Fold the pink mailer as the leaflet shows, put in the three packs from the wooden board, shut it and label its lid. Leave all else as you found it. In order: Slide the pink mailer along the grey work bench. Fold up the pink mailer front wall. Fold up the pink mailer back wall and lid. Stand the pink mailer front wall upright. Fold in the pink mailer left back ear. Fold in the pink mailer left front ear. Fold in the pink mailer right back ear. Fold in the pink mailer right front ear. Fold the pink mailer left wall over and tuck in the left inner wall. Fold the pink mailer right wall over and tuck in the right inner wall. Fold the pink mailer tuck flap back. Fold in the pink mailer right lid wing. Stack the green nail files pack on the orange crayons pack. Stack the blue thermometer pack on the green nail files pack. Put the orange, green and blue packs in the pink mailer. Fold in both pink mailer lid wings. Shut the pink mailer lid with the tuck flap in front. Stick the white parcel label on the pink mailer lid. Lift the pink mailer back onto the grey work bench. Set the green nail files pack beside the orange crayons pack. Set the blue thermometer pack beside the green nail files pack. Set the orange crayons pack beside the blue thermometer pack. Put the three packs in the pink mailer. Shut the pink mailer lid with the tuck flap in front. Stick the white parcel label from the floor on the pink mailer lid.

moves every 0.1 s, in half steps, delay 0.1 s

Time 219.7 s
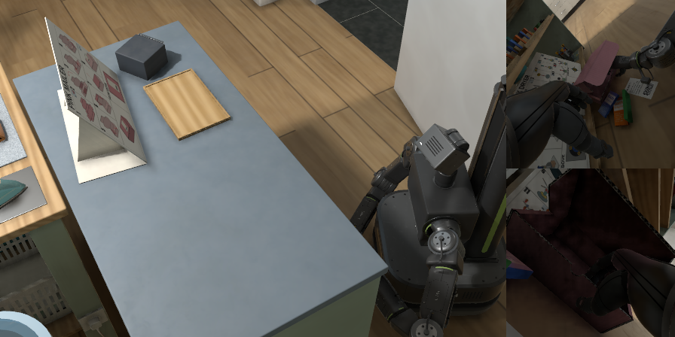C548 R522999593432573506427432511026t513520604i520559605m505558605r492534556l482532550e612972648 L553957530500600500570500429069t513502605i518420605m503420606r489419602l477419589e606913448

hold
R500500500
hold
hold
hold
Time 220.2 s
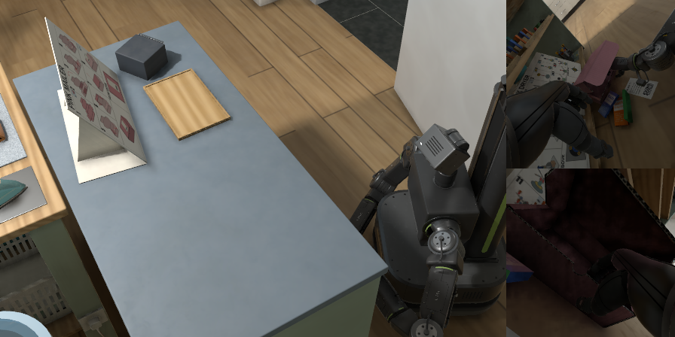C548 R521999593435575508426434516026t513520604i520559605m505558605r492534556l482532550e610972646 L553957530500600500570500429069t513502605i518420605m503420606r489419602l477419589e606913448

hold
R499498503
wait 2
R498498501
hold
R500498500
hold
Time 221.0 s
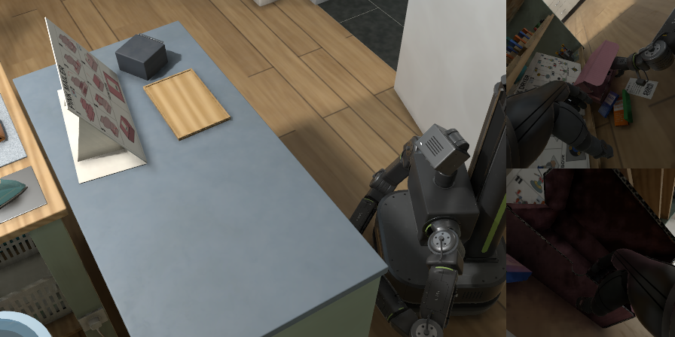C548 R521999594435575508426434516026t513520604i520559605m505558605r492534556l482532550e610972646 L553957530500600500570500429069t513502605i518420605m503420606r489419602l477419589e606913448

Rt500506500i500495500m500495500
hold
Ri500495500m500495500
Rt500504500i500495500m500495500
Rt500504500i500495500m500495500
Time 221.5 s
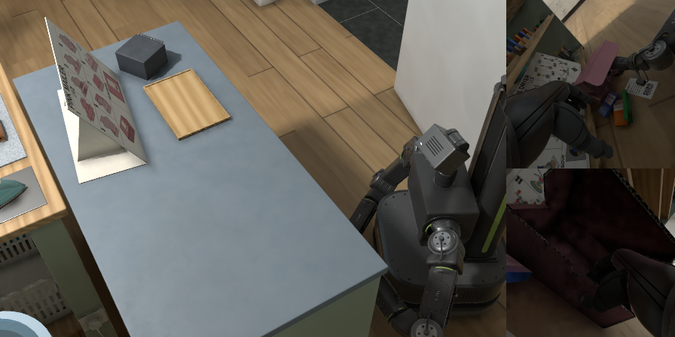C548 R521999594435575508426434516015t513526604i520553605m505553605r492534556l482532550e610972646 L553957530500600500570500429069t513502605i518420605m503420606r489419602l477419589e606913448

Rt500504500i500495500m500495500
Rt500504500i500495500m500495500
Rt500505500i500495500m500495500
Rt500505500i500494500m500495500
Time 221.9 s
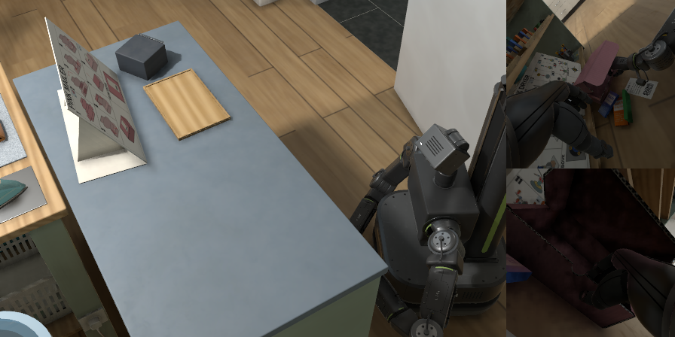C548 R521999594435575508426434516003t513531605i520547606m505546605r492534556l482532550e610972646 L553957530500600500570500429069t513502605i518420605m503420606r489419602l477419589e606913448

Ri500495500m500496500
R501494502t501510496i499496498m499496497r500500499
R501486504499500498500t502521490i497491495m499491494r500500497l500501498
R501478508501500497500t504529484i497488493m499488492l501500498
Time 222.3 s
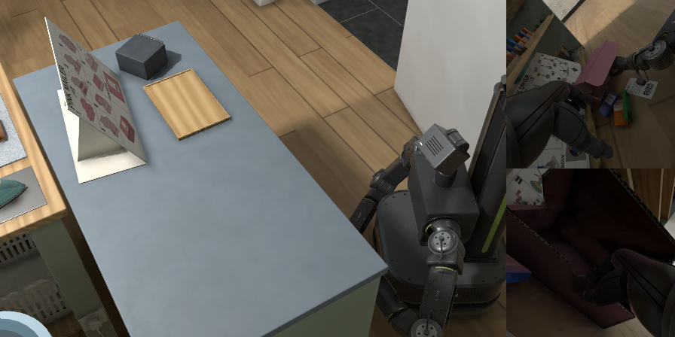C548 R521999594435575508426435516000t513532605i520544606m505544605r492534555l482532550e610972646 L553957530500600500570500429069t513502605i518420605m503420606r489419602l477419589e606913448

R502472510i497487493m499487492l501500498
R502470510501502497500t503526486i496486493m499486491r500500498l501500498
R502470512m500486492r500500498l500500498
R502468510r500500498l500500498
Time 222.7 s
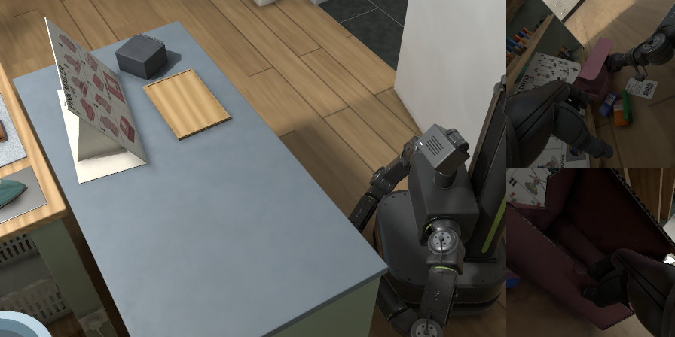C548 R522999596437577509425436516000t513534604i523543605m505545605r492534552l483533546e611972649 L553957530500600500570500429069t513502605i518420605m503420606r489419602l477419589e606913448

R502470510501500497500
R503474507t504526486m497484490r500500498l500500498
R502482506
hold
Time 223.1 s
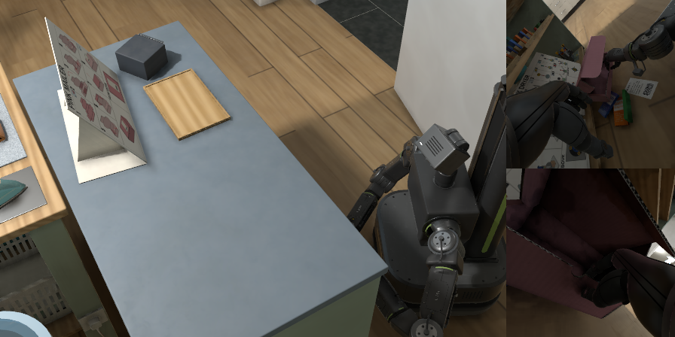C548 R522999597438578509424437515000t512534604i523542604m507546606r492534550l482533544e611971651 L553957530500600500570500429069t513502605i518420605m503420606r489419602l477419589e606913448

Rt506526486r499501498l500501499
hold
hold
R501494514498500501500
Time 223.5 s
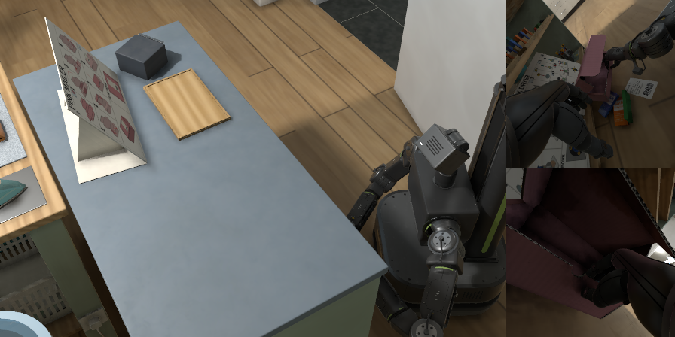C548 R522999597438578509424437516000t513534604i523542604m507546606r491535548l482534543e611971651 L553957530500600500570500429069t513502605i518420605m503420606r489419602l477419589e606913448

R503490529t506526486m497483489r500501499l500501499
R503484540497498499500
R503484542499498498500e504482543
R503484542499498498500
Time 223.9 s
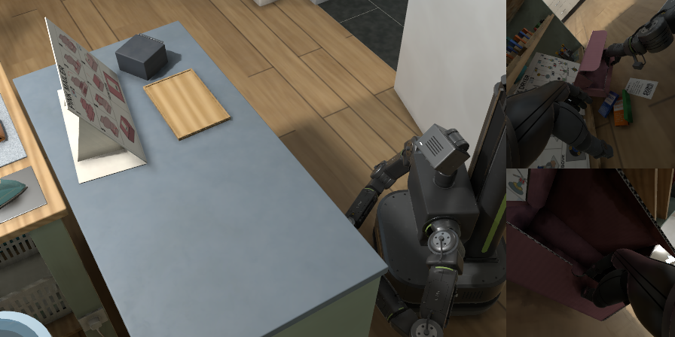C548 R523998603438578508423438516000t512534604i523542604m505545606r491535547l482535543e612969657 L553957530500600500570500429069t513502605i518420605m503420606r489419602l477419589e606913448

R503484542499498498500
R504482543
R505484545499498498500t507527486i493487493m499483489r500501500
R506486549499496496500
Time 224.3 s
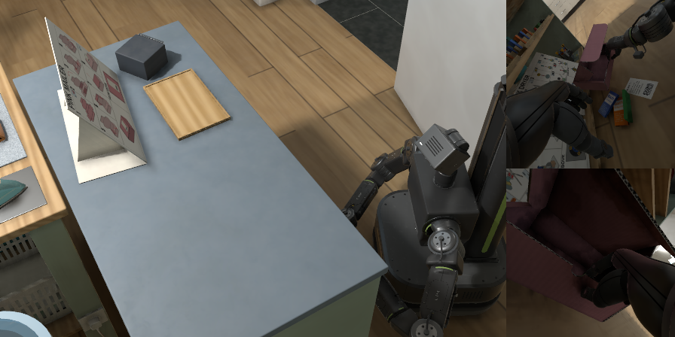C548 R523996610439579507422439515000t512534604i522542604m505545606r492536547l482535542e614965664 L553957530500600500570500429069t513502605i518420605m503420606r489419602l477419589e606913448

R508490553500496496500
R508494559500494494500
R509498563499494492500e512456558
R510498565498492490500
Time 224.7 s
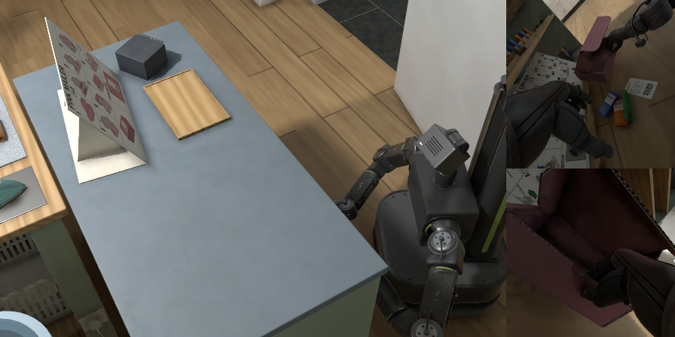C548 R525995618442581505420442513000t513534604i521543605m505545605r492536547l482535542e616962670 L553957530500600500570500429069t513502605i518420605m503420606r489419602l477419589e606913448

R510500565500492489500
R511500567500492489500
R511502567500492489500
R509502567498492490500
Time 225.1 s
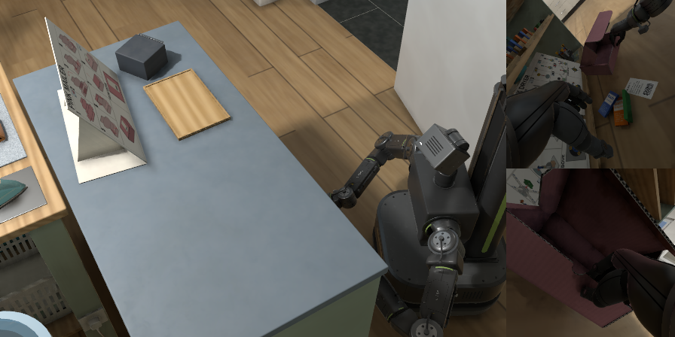C548 R527995631447585502415447508000t513534604i521543605m505545605r492536547l482535542e619951682 L553957530500600500570500429069t513502605i518420605m503420606r489419602l477419589e606913448

R508504565499492492500
R508506565501492491500
R508510565501492491500
R508514565501492491500
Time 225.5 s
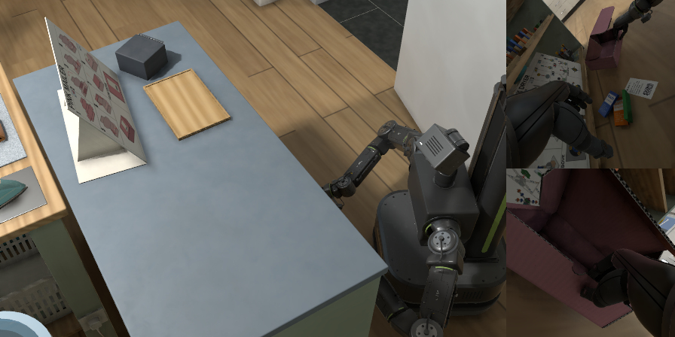C548 R528997642452588499412452504000t513534604i521543605m505545605r492536547l482535542e622943689 L553957530500600500570500429069t513502605i518420605m503420606r489419602l477419589e606913448

R506516564501492491500
R506518564501492491500
R508518564501492491500e506460521
R508516564501492491500
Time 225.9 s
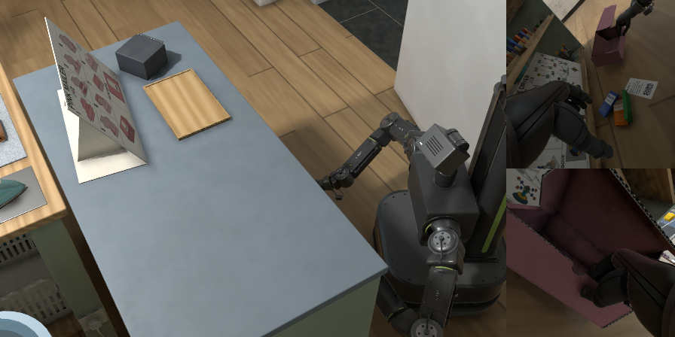C548 R530999652457590497410457500000t513534604i521543605m505545605r492536547l482535542e624936693 L553957530500600500570500429069t513502605i518420605m503420606r489419602l477419589e606913448

R507516562502492493500
R504510543
R502504523501496497500
hold
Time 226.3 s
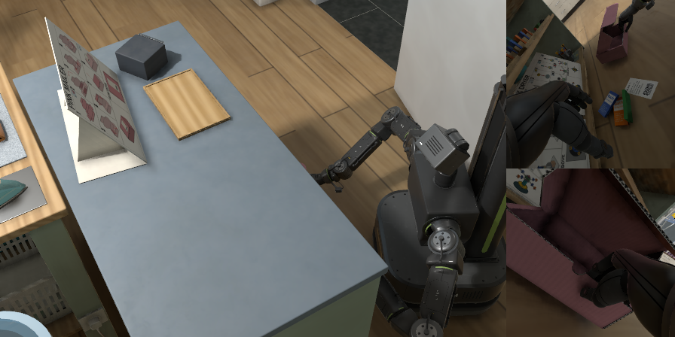C548 R531999660460592496408460496000t513534604i521544605m505544605r492536547l482535542e625932695 L553957530500600500570500429069t513502605i518420605m503420606r489419602l477419589e606913448

hold
hold
L492520514500486500500t500499500i500502500m500502500r500502500l500502501
L486542529500470500500t500494500i500508500m500507500r500507500l500507503
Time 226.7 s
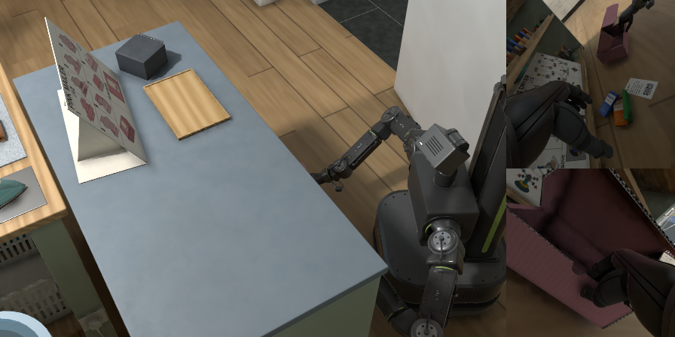C548 R531999661461592496408461496000t513534604i521544605m505544605r492536547l482535542e625932695 L553958531500600500571500430068t513502605i518420605m503420606r489419602l477419589e605914448

L482558541500460500500t500490500i500511500m500511500r500511500l500511502
L481562544501456502500t500491500i500511500m500511500r500511500l500512501
L481562546501454502500t500491500i500511500m500512500r500511500l500511500
L481564546501454502500t500491500i500505500m500506500r500505500l500504500
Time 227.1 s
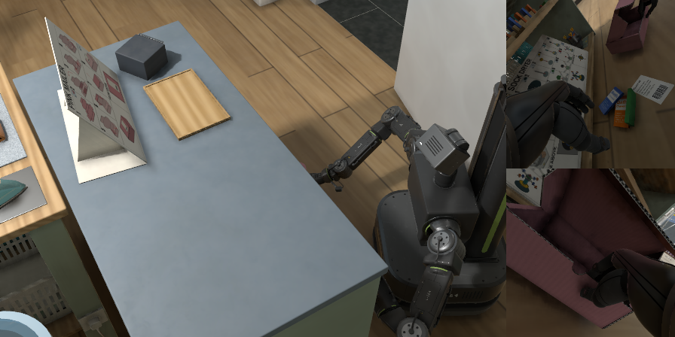C548 R531999661461592496408461496000t513534604i521544605m505544605r492536547l482535542e625932695 L550967537501600500584499446048t513492605i518432606m503432606r489431603l477432592e598920453

L479564547501454502500t500496500r500506500l500503500
L479564547499454503500t500497499i500504499m501503499e453566566
L479564547499454503500i500502500m500502500r500502500e448552570
L480564548501454502500t500497500m500502500r500501500e433520571
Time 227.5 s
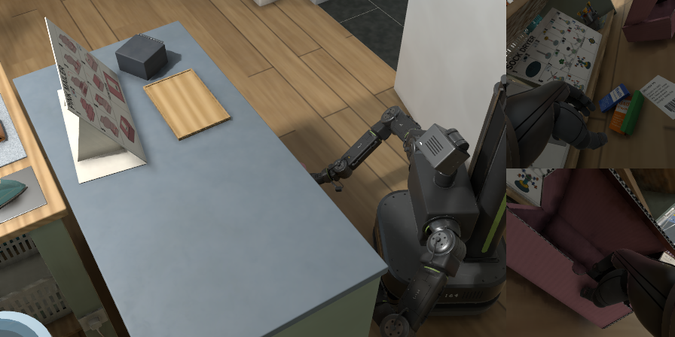C548 R531999661461592496408461496000t513534604i521544605m505544605r492536547l482535542e625932695 L546979546501600500597499474034t513485604i518439605m503438605r489438603l477436592e588934466

L481564550500456500500t500491499i500504500m500503500e409472576
L480562548500456500500t500499500i500501500m500500499e391432590
L480562542498456501500t500501500i500499500e389416606
L478562537499454503500t500503500i500498500m500498500e403426615
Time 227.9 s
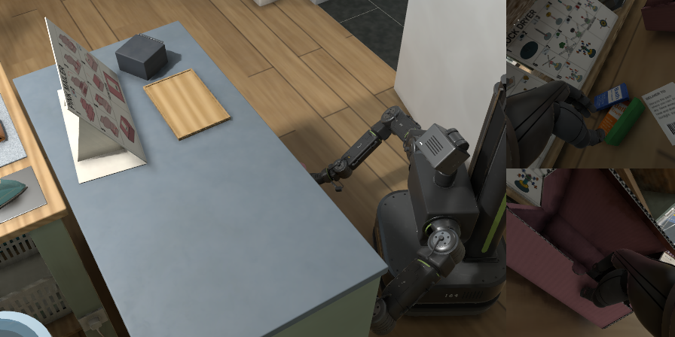C548 R531999661461592496408461496000t513534604i521544605m505544605r492536547l482535542e625932695 L543990554501600501600499500030t513482604i518440605m503439605r489438603l477436592e572927480

L478566532499460503500e432462608
L483568528499466503500e460496591
L490566519498478501500e479512568
L495560510e487512550
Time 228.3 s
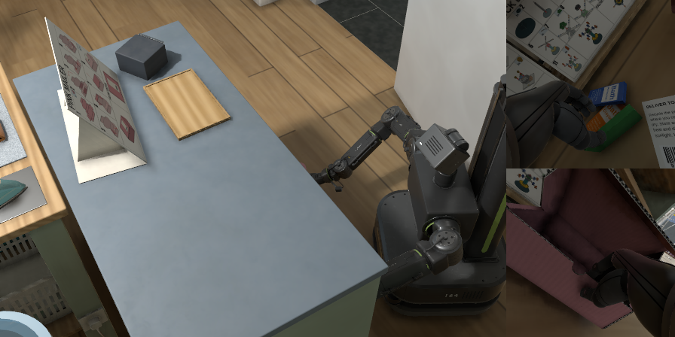C548 R531999661461592496408461496000t513534604i521544605m505544605r492536547l482535542e625932695 L540999559500600500598500521032t513483604i518439605m503438605r489438603l477436592e563924496

L500556504e495514532
L501550502e501520519
L502534499e502518512
hold
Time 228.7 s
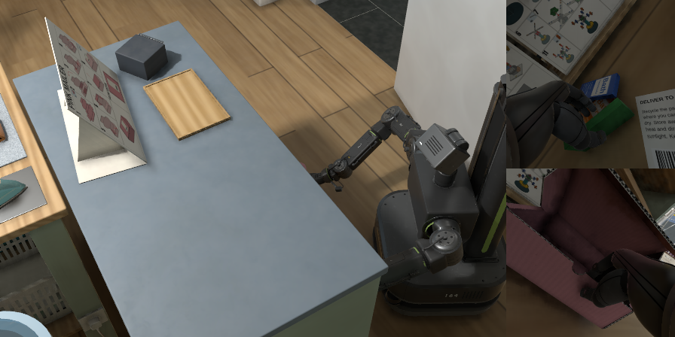C548 R531999661461592496408461496000t513534604i521544605m505544605r492536547l482535542e625932695 L540999560500600500598500522032t513483604i518439605m503438605r489438603l477436592e562926501

hold
L500500500
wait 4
Rt506526487i495484492 L499498503
hold
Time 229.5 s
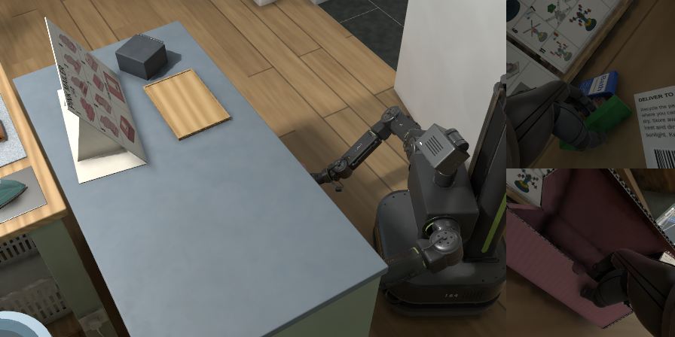C548 R531999661461592496408461496000t513534604i521544605m505544605r492536547l482535542e625932695 L540999560500600500598500522032t513483604i518439605m503438605r489438603l477436592e562927501

hold
L498500501
hold
hold
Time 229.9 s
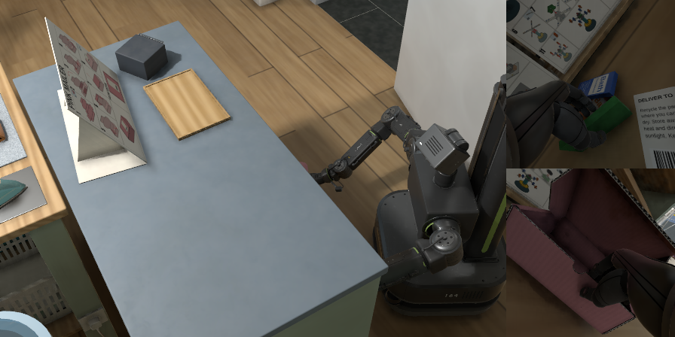C548 R531999661461592496408461496000t514534604i520544605m505543605r492536547l482535542e625932695 L539999560500600500598500522032t513483604i518439605m503438605r489438603l477436592e562927502

hold
Lt500495500i500505500m500505500r500506500l500505500
hold
Li500505500m500505500r500506500l500505500
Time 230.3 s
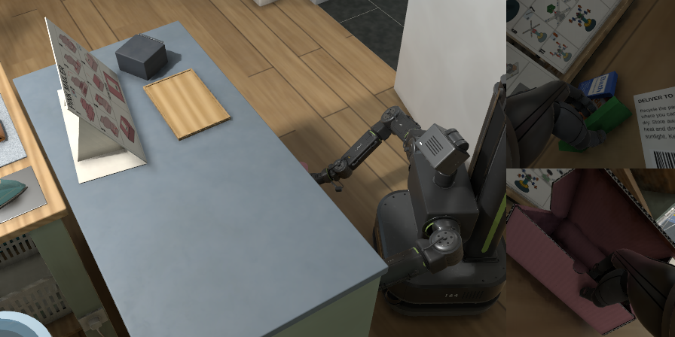C548 R531999661461592496408461496000t514534604i520544605m505543605r492536547l482535542e625932695 L539999560500600500598500522025t513480604i518442605m503442605r489442603l477440592e562927502

Lt500497500i500505500m500505500r500506500l500505500
Lt500497500i500505500m500505500r500506500l500505500
Lt500497500i500505500m500505500r500506499l500505500
Rt504526487m499486491 Lt500497500i500505500m500505500r500506499l500505500
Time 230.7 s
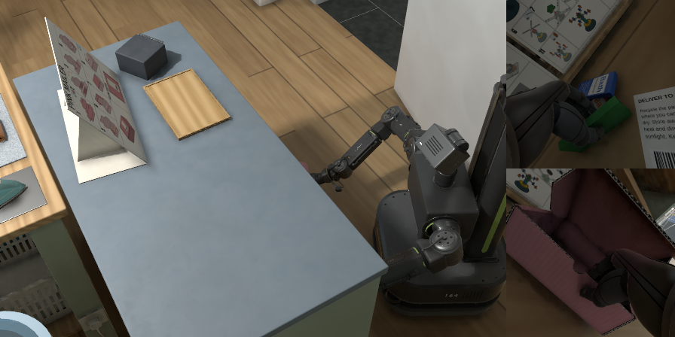C548 R531999661461592496408461496000t514534604i520544605m505543605r492536547l482535542e625932695 L539999560500600500598500522016t513477604i517448605m503448605r489449602l477446592e562927502

Lt500497500i500505500m500505500r500506500l500505500
Lt500496500i500506500m500505500r500505500l500505500
Lt500501500i500506500m500506500r500501500l500505500
Li500501500m500506500l500505500
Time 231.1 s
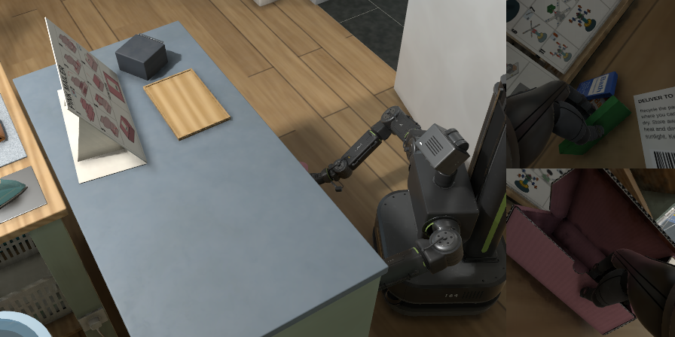C548 R531999661461592496408461496000t514534604i520544605m505543605r492536547l482535542e625932695 L539999560500600500598500522010t513476605i518452606m503453606r489454603l477451592e562927502

Lt500495499i500503499m500501499r500501500l500506500
Lt501487497i500505498r500501499
Lt501481495i500507497m500501498r501502499
L502486495i499508496m500503498r501502499
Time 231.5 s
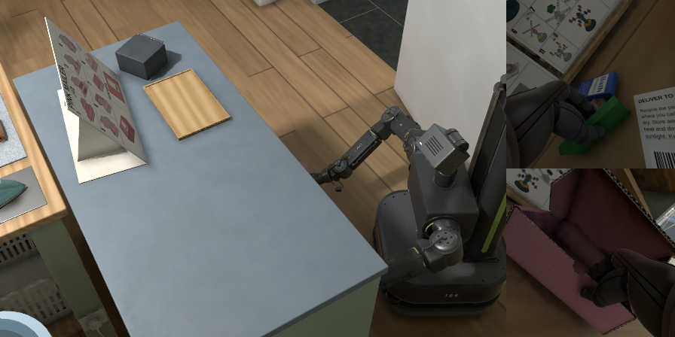C548 R531999661461592496408461496000t514534604i520544605m504543605r492536547l482535542e625932695 L539999560500600500598500522009t513475605i518454606m503454605r489455602l477457592e562927502

L506466487501504497500i499510496m501504498
L508460476499510492500r500501500
L510472464497520482500
L510488455495530476500e503452454
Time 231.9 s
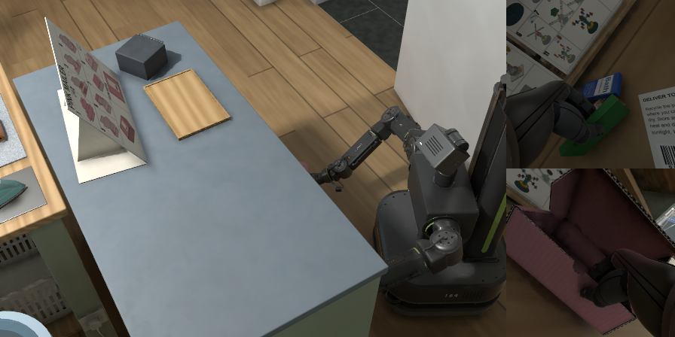C548 R531999661461592496408461496000t514534604i520544605m504543605r492536547l482535542e625932695 L541999556504600499598496517008t514474605i518453606m504454605r490455602l477457592e562922496

L509496451495534472500e507454452
Rt503526487 L508500450495536470500e512464453
L508500450495534470500e517476450
L508502450495536470500e519484454
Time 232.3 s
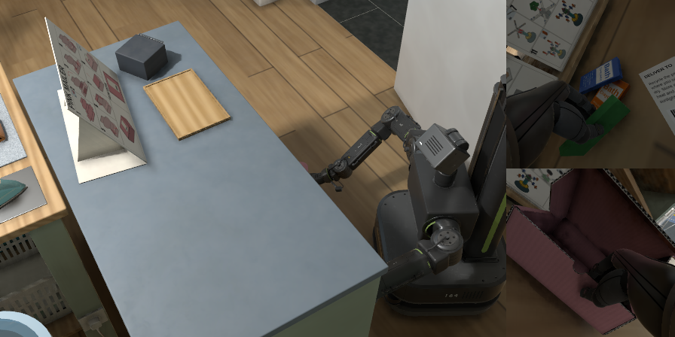C548 R531999661461592496408461496000t513534604i520544605m504543605r492536547l482535542e625932695 L543999548520598493598479497008t514474605i518453606m504454605r490455602l477457592e564916488

L508502450495536470500e518486459
L508502450495536470500r500502499l501501499e518490463
L510502449495536472500e514488471
L511502451495536472500e512490476
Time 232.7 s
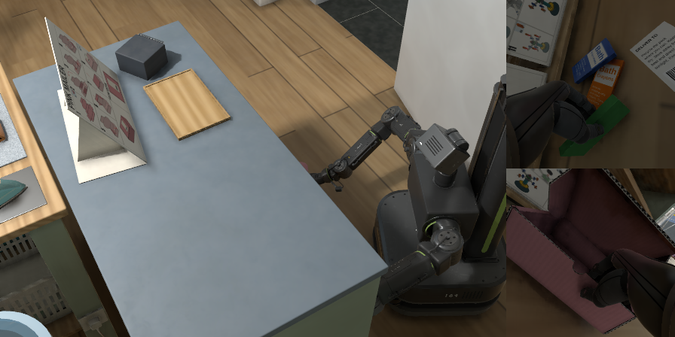C548 R531999661461592496408461496000t513534604i520544605m504543605r492536547l482535542e625932695 L545999540533593485591464480008t514474605i518453606m504454605r490455602l477458591e566914483

L511502451495536472500e513496478
L509504451493534471500r500501500l500499500e511500483
L509504451493534471500e508502488
L509508456492532469500e499502503
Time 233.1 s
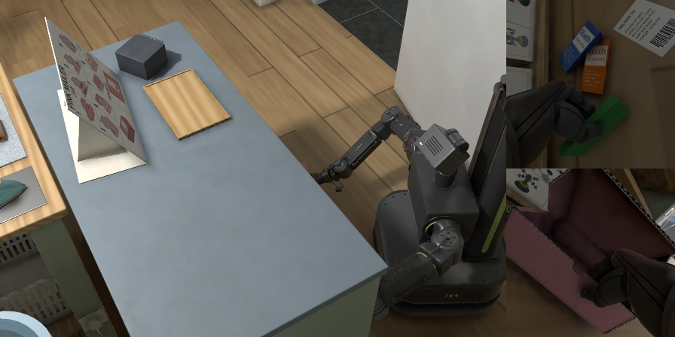C548 R531999661461592496408461496000t513534604i520544605m504543605r492536547l482535542e625932695 L547999530545585472576447463008t514474605i518453606m504454605r489455602l477457591e569913478

L504516466490526469500
L499526481488518468500
L493536494483510468500
L493532503484504474500
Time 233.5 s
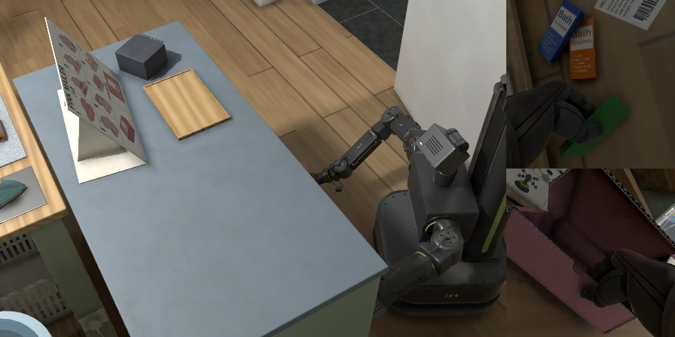C548 R531999661461592496408461496000t513534604i520544605m504543605r492536547l482535542e625932695 L547999525556573461560431458008t514474605i518453606m504454605r489455602l477457591e567916483

L495520504
hold
hold
hold
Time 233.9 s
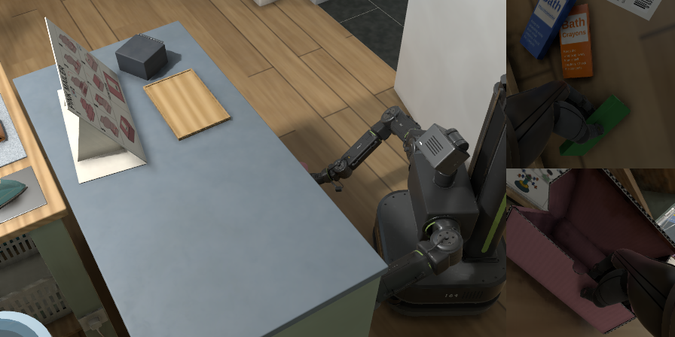C548 R531999661461592496408461496000t513534604i520544605m504543605r492536547l482535542e625932695 L547999526561567457555426462008t514474605i518453606m504454605r489455602l477457591e565919488

Lt499487496i499508497m500502499
L498498501t500496499i500503499m500501500r500501500
Lt500501500i500499500m500499500r500499500l500499500
L496496501t500501500i500499500m500499500
L493492505t500501500i500498500m500498500r500498500l500497500
L487484510t500502500i500498500m500497500r500497500l500497500
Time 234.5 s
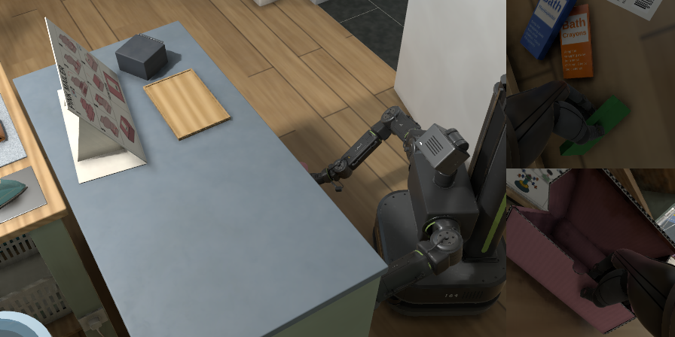C548 R531999661461592496408461496000t513534604i520544605m504543605r492536547l482535542e625932695 L546999526561567457555426462012t513476605i518452606m504452605r489454602l477456591e565919488

L481474516503500503500t500505500i500493500m500493500r500493500l500493500
L473466519505500507500t500509500i500487500m500489500r500487500l498485501
L470460522512498519500t500513500i500485500m500488500r500483500l499481501
Rt502526487i496483491m499486491 L468454523520494529500t499515499i499483499m500486500r500481500l499480501
